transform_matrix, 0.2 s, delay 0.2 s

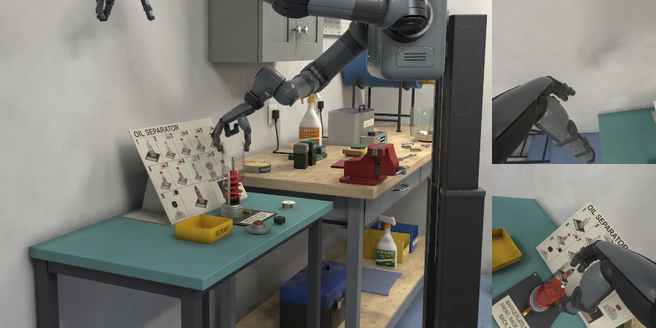R 545 -30 214, 0 1 -100, 100 -9 0, 61, tips 17 7 123, 27 84 124, 6 84 124, -13 41 58. L 798 216 581, 0 2 -100, -100 -1 0, 96, tips 17 13 122, 29 -106 123, 6 -107 125, -18 -107 121. Base. Camera 446 1897 502, 3 -98 -17, -100 -3 0
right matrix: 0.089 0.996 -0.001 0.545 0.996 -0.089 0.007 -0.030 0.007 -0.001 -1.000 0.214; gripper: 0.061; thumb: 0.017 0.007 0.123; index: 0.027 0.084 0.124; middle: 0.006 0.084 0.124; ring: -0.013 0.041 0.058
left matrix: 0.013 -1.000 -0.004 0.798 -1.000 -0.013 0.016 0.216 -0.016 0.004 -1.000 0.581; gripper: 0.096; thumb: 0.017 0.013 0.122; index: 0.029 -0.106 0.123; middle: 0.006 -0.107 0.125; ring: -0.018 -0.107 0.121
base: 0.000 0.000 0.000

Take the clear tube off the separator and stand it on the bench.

right matrix: 0.089 0.996 -0.002 0.546 0.996 -0.089 0.006 -0.031 0.006 -0.002 -1.000 0.282; gripper: 0.046; thumb: 0.018 0.019 0.123; index: 0.027 0.078 0.124; middle: 0.006 0.078 0.123; ring: -0.013 0.042 0.056
left matrix: 0.012 -1.000 -0.005 0.798 -1.000 -0.012 0.016 0.216 -0.016 0.005 -1.000 0.581
